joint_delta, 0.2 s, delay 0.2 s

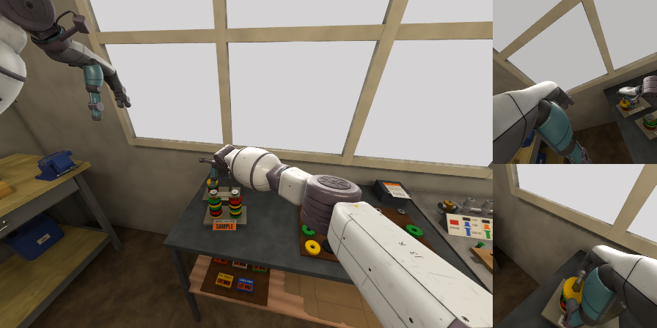R joints 93 -3 -88 46 63 -45 51, 909 264 94, -6 29 -96, 98 20 0, 33, tips 24 22 138, 24 95 140, 9 55 79. L joints 93 63 -36 102 66 -104 34, 669 461 530, 0 0 -100, -99 -17 0, 119, tips 22 14 152, 30 -130 154, 6 -130 154. Torso joints 523. Base. Camera 172 9 661, 85 9 -52, 10 -99 0

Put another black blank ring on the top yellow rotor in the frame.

R500500500500500500500506t497496506i498503507m500500506 B500500500
